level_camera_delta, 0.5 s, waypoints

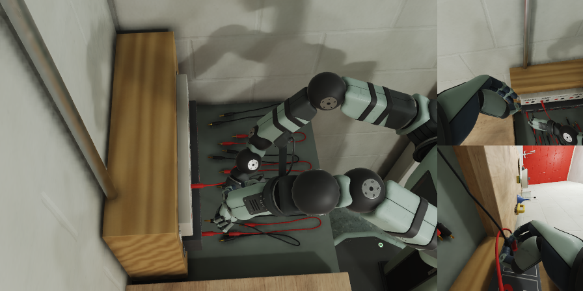R -12 1220 452, -56 81 -16, 3 -18 -98, 2, tips 15 28 90, 16 47 92, 6 38 52, -8 36 47. L 33 776 356, -8 79 60, 90 -20 39, 9, tips 13 -29 105, 18 -50 105, 3 -50 105, -10 -51 102. Base. Camera 1363, -1 87 50, 100 1 0

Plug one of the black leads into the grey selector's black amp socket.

R495501497500500500498t501507497i501493496m500499500r500500500 L500500500500500500501t500500500i500499500m500500500r500499500 B500500500
